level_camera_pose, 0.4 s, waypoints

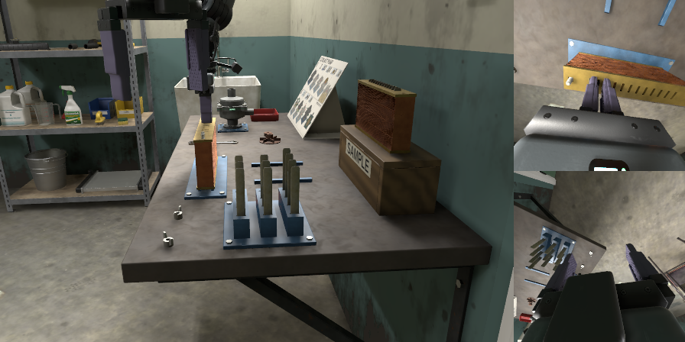R -114 59 495, 0 100 0, -73 0 -68, 94. L -142 226 1110, 0 100 0, 6 0 -100, 11. Base. Camera 374, -1 33 95, 100 2 0
R471515374500600500427500432094 L465556527500600500506500400011 B500500500

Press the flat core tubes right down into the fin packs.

L465556528500600500506500400006
